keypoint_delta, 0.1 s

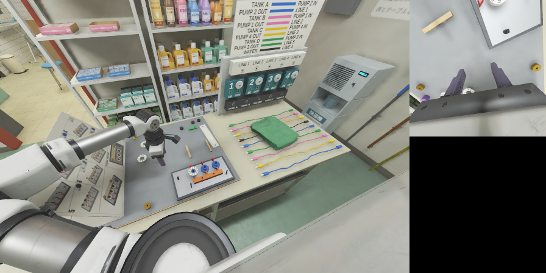R -193 529 361, 1 100 0, 16 0 -99, 59. Base. Camera 629, 0 73 68, 100 0 0

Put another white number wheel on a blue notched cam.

R461500513484500497513500504 B500500500
